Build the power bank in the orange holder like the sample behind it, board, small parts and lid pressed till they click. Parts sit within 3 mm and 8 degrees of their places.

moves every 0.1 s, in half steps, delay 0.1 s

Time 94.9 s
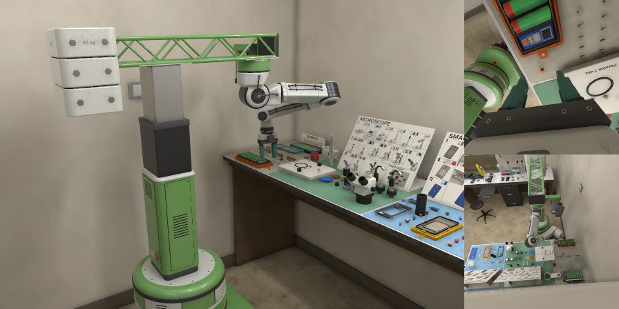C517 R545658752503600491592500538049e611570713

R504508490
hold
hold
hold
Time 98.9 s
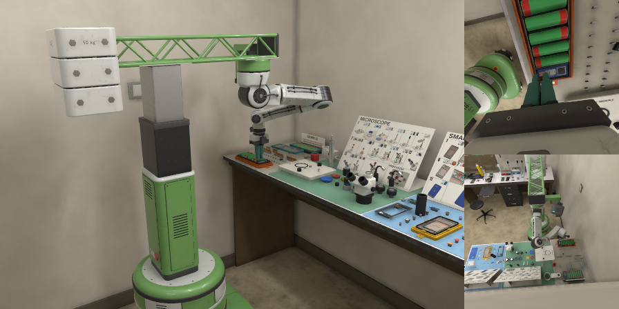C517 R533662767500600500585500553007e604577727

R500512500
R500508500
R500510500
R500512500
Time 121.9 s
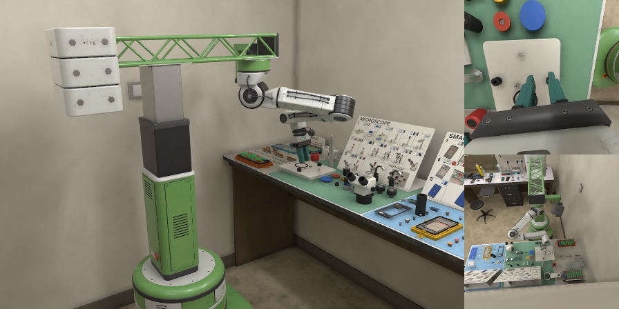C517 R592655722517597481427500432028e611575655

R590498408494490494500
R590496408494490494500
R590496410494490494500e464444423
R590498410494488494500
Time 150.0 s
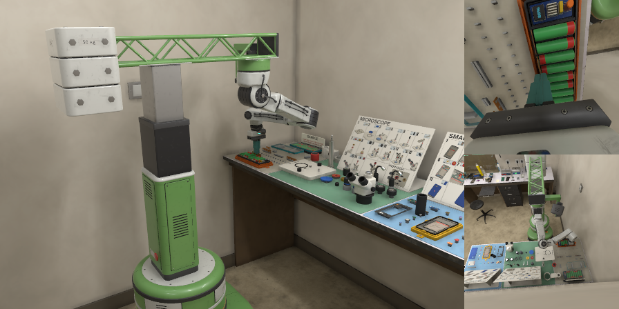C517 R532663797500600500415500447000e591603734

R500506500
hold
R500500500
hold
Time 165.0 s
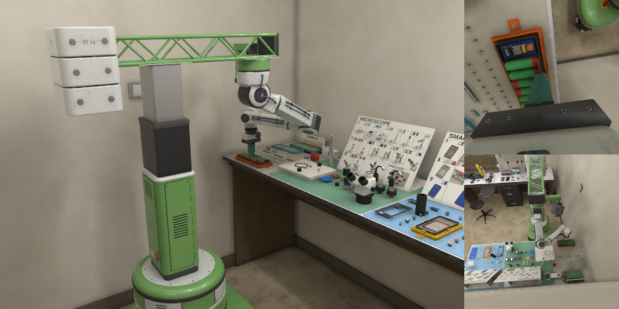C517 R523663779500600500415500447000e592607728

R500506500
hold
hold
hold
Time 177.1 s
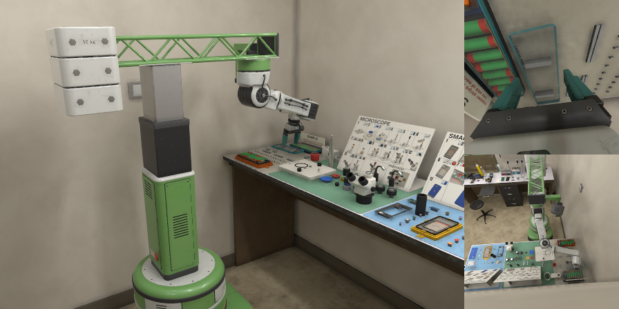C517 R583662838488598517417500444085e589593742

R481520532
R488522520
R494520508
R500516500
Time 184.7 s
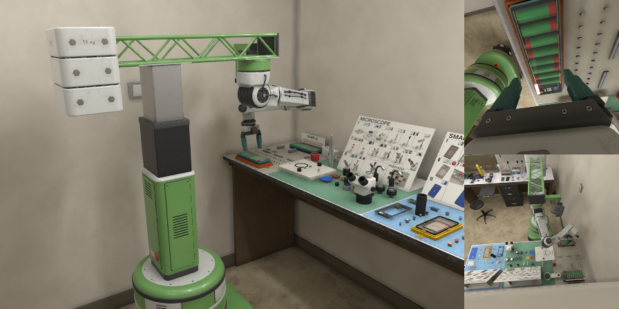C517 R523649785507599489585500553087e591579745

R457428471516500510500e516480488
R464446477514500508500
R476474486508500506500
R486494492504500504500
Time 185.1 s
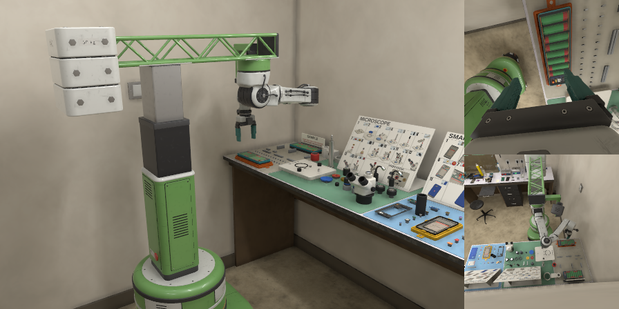C517 R516638780501600499585500553087e593576744

hold
hold
hold
hold
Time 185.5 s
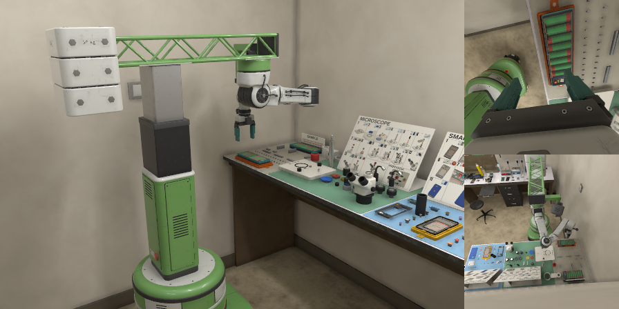C517 R515638779500600500585500553087e593577743

hold
hold
hold
hold
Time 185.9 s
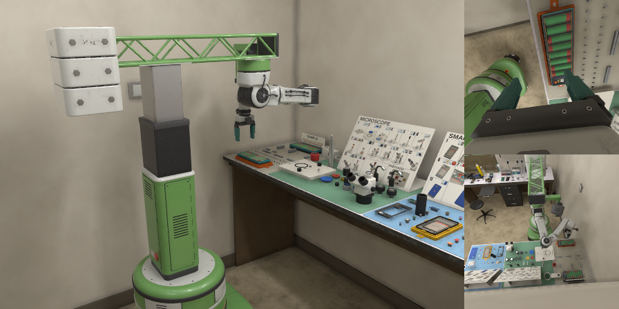C517 R515638779500600500585500553087e593577743

hold
hold
hold
hold
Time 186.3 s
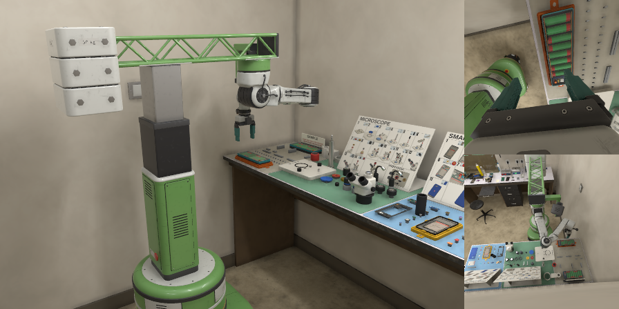C517 R515638779500600500585500553087e593577743

done
